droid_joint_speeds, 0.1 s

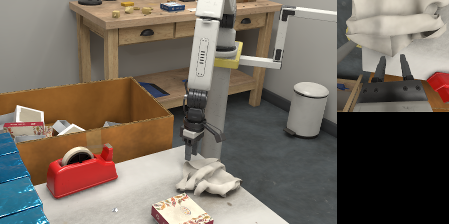R joints 2 55 107 -3 16 -69, 525 -19 810, 4 -2 -100, 94 -35 4, 32. Camera 1634 125 1497, -88 -18 -44, -22 97 5

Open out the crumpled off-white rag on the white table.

[0.00, 0.03, -0.02, 0.00, -0.01, 0.00, 0.56]
